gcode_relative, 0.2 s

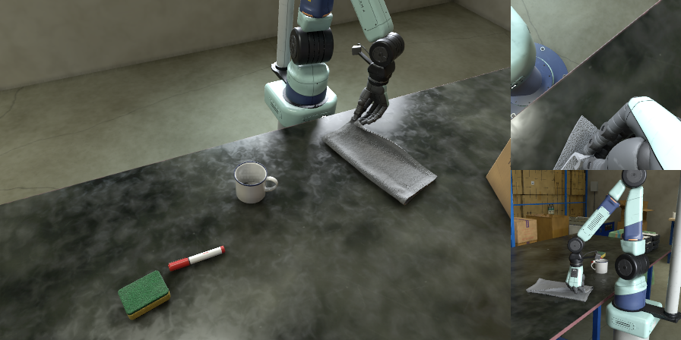R 246 62 48, 13 -59 -80, -18 77 -61, 0, tips 14 38 125, 20 51 126, 4 51 125, -13 46 122, -27 49 109. Camera 1011 -604 803, -64 27 -72, 38 92 0

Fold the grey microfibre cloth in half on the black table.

G91 G1 X-3.0 Y1.9 Z-11.5 A2.8 B0.4 C0.1 S0.5
